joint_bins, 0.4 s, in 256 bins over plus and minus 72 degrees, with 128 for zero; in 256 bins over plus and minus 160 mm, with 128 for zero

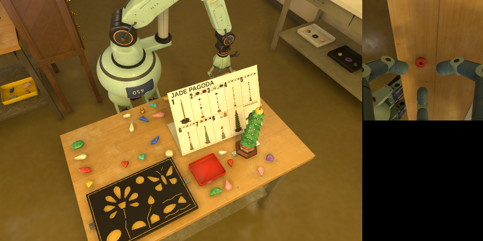R joints -66 41 114 -20 22 116, 149 418 55, 0 1 -100, 85 -53 0, 46, tips 0 -31 133, 26 15 133, -27 15 133. Torso joints 270. Base. Camera 986 -232 1029, -54 27 -79, 46 89 -2

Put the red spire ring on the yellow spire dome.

128 130 129 126 126 130 73 128 130 128 124 125 128 131 126 128 128 128 128 128
